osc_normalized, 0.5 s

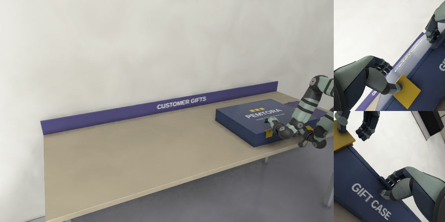R 548 13 87, 88 0 -47, 47 -1 88, 21, tips 12 23 105, 18 56 105, 3 56 106, -10 57 102. L 560 164 123, 66 -23 -71, -68 23 -70, 44, tips 13 -10 104, 17 -65 105, 3 -66 106, -10 -66 102. Base. Camera -443 1266 813, 84 -36 -40, -40 -92 -1

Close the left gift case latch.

[-0.081, -0.027, 0.017, -0.002, 0.038, 0.025, 0.23, -0.001, -0.052, 0.000, -0.004, 0.072, 0.001, 0.001, 0.058, 0.006, 0.002, 0.053, 0.002, -0.022, -0.024, 0.000, 0.000, 0.000, 0.000, 0.35, -0.006, -0.030, 0.003, 0.000, 0.000, 0.000, 0.000, 0.000, 0.000, 0.000, 0.000, 0.000, 0.000, 0.000, 0.000]
